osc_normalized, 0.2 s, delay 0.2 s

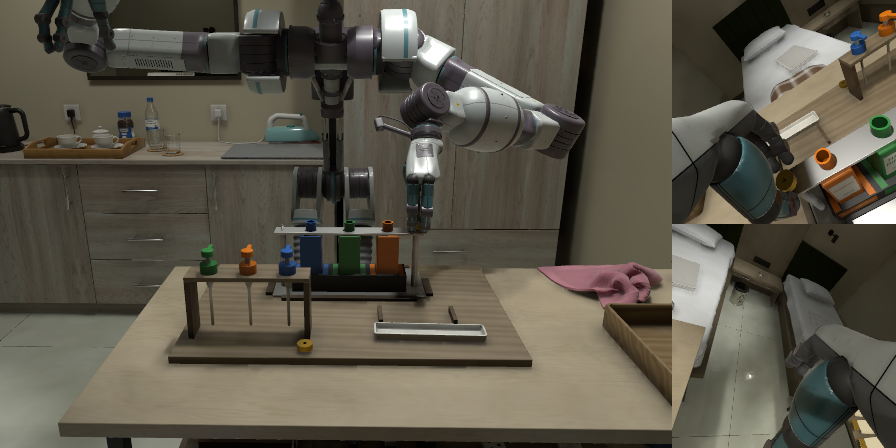R 532 -510 522, 0 0 -100, 91 -42 0, 119, tips 21 -14 152, 30 130 154, 6 130 155. L 652 191 170, 2 0 -100, -100 0 -2, 35, tips 20 -30 154, 34 -85 155, 9 -85 155. Base. Camera 1794 45 535, -95 -2 -31, -2 100 0

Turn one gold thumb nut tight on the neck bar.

[0.000, 0.000, 0.000, 0.000, 0.000, 0.000, -1.00, 0.000, 0.000, 0.000, 0.000, 0.000, 0.000, 0.000, 0.000, 0.000, -0.001, 0.003, -0.002, 0.000, 0.000, 0.000, 0.43, 0.000, 0.000, 0.000, 0.000, 0.000, 0.000, 0.000, 0.000, 0.000, 0.000, 0.000, 0.000]
